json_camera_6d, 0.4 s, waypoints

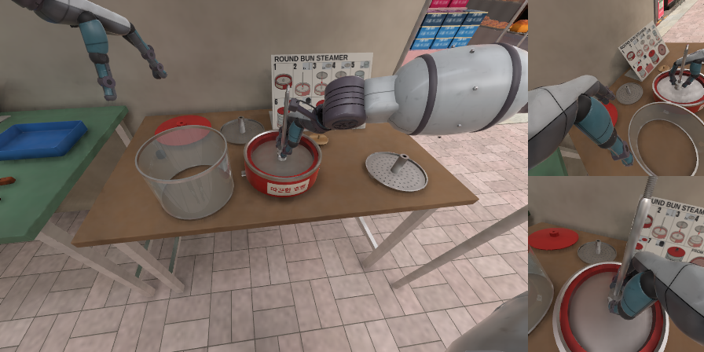R 64 -88 617, -36 66 66, -2 -72 70, 23, tips 21 37 153, 34 80 155, 9 80 154. L -299 -223 452, 16 73 66, -39 66 -64, 119, tips 21 14 152, 30 -130 154, 6 -130 154. Base. Camera 489, 0 -69 -73
{"right": {"position": [0.064, -0.088, 0.617], "rotation": [-0.933, -0.239, -0.270, -0.019, -0.715, 0.699], "gripper": 0.023, "thumb": [0.021, 0.037, 0.153], "index": [0.034, 0.080, 0.155], "middle": [0.009, 0.080, 0.154]}, "left": {"position": [-0.299, -0.223, 0.452], "rotation": [0.908, 0.156, -0.389, -0.388, 0.662, -0.641], "gripper": 0.119, "thumb": [0.021, 0.014, 0.152], "index": [0.030, -0.130, 0.154], "middle": [0.006, -0.130, 0.154]}, "base": [0.000, 0.000, 0.000]}

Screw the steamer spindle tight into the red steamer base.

{"right": {"position": [0.062, -0.086, 0.616], "rotation": [-0.724, -0.672, 0.156, 0.632, -0.557, 0.539], "gripper": 0.008, "thumb": [0.023, 0.054, 0.148], "index": [0.032, 0.071, 0.152], "middle": [0.009, 0.074, 0.152]}, "left": {"position": [-0.299, -0.223, 0.452], "rotation": [0.908, 0.156, -0.389, -0.388, 0.662, -0.641], "gripper": 0.119, "thumb": [0.021, 0.013, 0.152], "index": [0.030, -0.130, 0.154], "middle": [0.006, -0.130, 0.154]}, "base": [0.000, 0.000, 0.000]}
